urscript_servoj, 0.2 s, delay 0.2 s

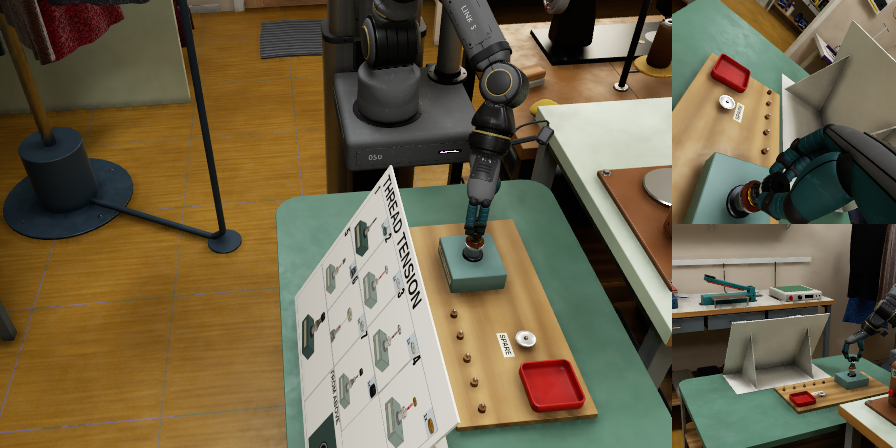R joints -6 15 12 110 -49 40 81, 512 70 120, -2 1 -100, 87 -50 -2, 17, tips 15 24 105, 20 53 105, 5 54 105. Torso joints 492. Base. Camera 1277 -230 840, -74 7 -67, 11 99 -2
servoj([-0.1000, 0.2601, 0.2180, 1.9176, -0.8471, 0.6963, 1.4148])
rq_move(201)
set_thumb([0.015, 0.024, 0.105])
set_index([0.020, 0.053, 0.105])
set_middle([0.005, 0.054, 0.105])
set_torso([0.492])
set_base([0.000, 0.000, 0.0000])

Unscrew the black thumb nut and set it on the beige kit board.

servoj([0.7451, 0.3020, 0.8966, 1.9932, -0.2295, 0.3353, -0.0754])
rq_move(248)
set_thumb([0.013, 0.040, 0.100])
set_index([0.019, 0.048, 0.104])
set_middle([0.005, 0.046, 0.102])
set_base([0.000, 0.000, 0.0001])
